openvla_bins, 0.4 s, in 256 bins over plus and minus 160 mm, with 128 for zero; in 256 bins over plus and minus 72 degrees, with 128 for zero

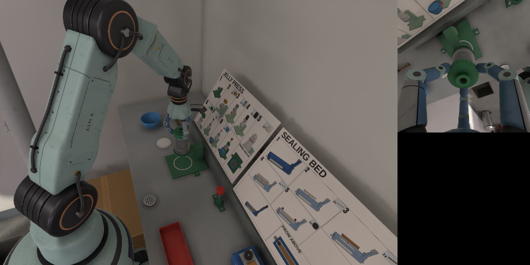R -73 -4 925, -1 75 66, -60 52 -61, 54, tips 0 -36 146, 30 17 146, -29 17 146. Base. Camera 1571, 1 -75 -66

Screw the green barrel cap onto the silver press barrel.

128 128 128 127 176 169 70 128 122 131 133 132 131 122 131 131 128 128 128
